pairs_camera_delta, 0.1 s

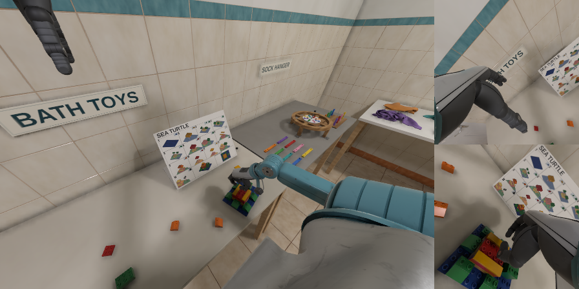R 97 197 669, 0 78 62, -80 -38 47, 5, tips 18 33 107, 18 61 108, 6 43 74. L -246 -135 231, 0 79 62, 63 48 -61, 96, tips 15 12 123, 21 -106 124, 4 -106 125. Base. Camera 634, 0 -79 -62

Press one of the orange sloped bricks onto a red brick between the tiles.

R: position x=-1 y=+0 z=+0 grip=+1 thumb thumb_x=+0 thumb_y=+0 thumb_z=+0 index index_x=+0 index_y=+0 index_z=+0 middle middle_x=+0 middle_y=+0 middle_z=-1 | L: position x=-1 y=+0 z=+0 | base forward=+6 left=+23 turn_left=-2.2
